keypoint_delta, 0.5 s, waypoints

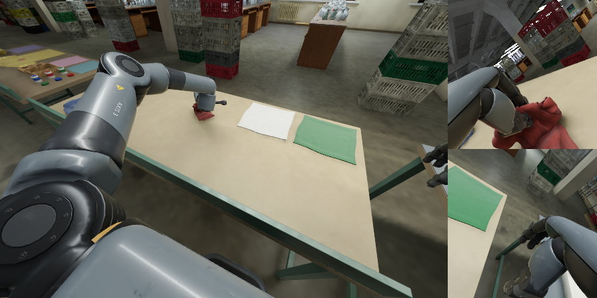R 529 314 210, 0 100 0, 69 0 72, 70, tips 17 4 123, 27 90 125, 6 90 124, -16 90 121. L -120 449 761, -17 85 50, 28 53 -80, 6, tips 16 -30 124, 24 -52 125, 6 -53 127, -13 -49 122. Base. Head 24 48. Camera 1314, 0 74 67, 100 0 0

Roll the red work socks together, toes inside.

R500500500497500497503500503t500500500i500501500m500500500r500500500 L520515462486481529489483517t505459481i498525488m500516491r500501499 B500500500 E500500
